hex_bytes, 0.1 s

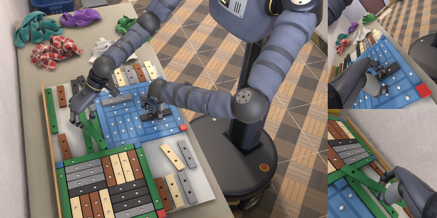R -279 995 849, -2 100 -1, -81 -2 -59, 20, tips 14 27 124, 24 62 125, 7 62 125, -10 43 56, -22 41 51. L -24 1020 909, 4 99 -11, 31 -12 -94, 37, tips 15 -21 124, 24 -73 126, 6 -73 125, -10 -40 66, -21 -39 60. Base. Camera 1810, 0 74 68, 100 0 0

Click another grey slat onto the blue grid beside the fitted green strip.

8447C88007F181A76AF328008008008008008008008008008008008008008008008008817CF8097FF74B9F5800800800800800800800800800800800800800800800800800800
